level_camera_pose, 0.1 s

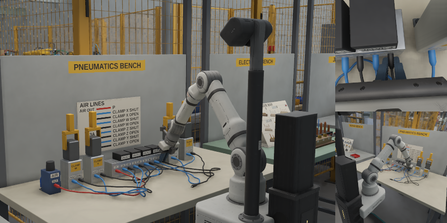R -26 585 2201, -33 87 37, 73 -1 68, 12. Base. Camera 633, 0 15 99, 100 0 0
R494646800467587537573499568012 B500500500

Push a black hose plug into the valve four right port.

R494646800467587537573499568024
